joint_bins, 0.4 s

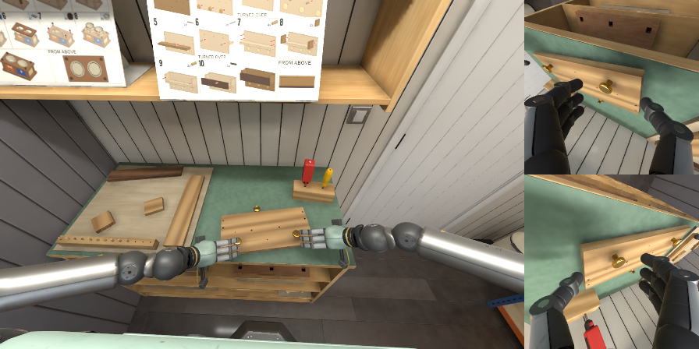R joints 43 66 -83 112 -22 -9 6, 463 -178 948, 34 57 -75, -39 81 44, 85, tips 0 -52 145, 23 50 147, 0 50 147, -23 50 147. L joints 31 67 -85 126 -3 -33 10, 408 153 949, 50 -43 -75, 11 89 -44, 84, tips 0 52 145, 23 -50 147, 0 -50 147, -23 -50 147. Torso joints 915. Base. Head 2 47. Camera 134 1 1641, 68 3 -73, 4 -100 0

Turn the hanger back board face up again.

126 125 127 123 130 130 124 171 128 128 128 128 128 128 128 128 128 128 128 128 126 125 127 123 132 129 125 171 128 128 128 128 128 128 128 128 128 128 128 128 128 128 128 128 128 128
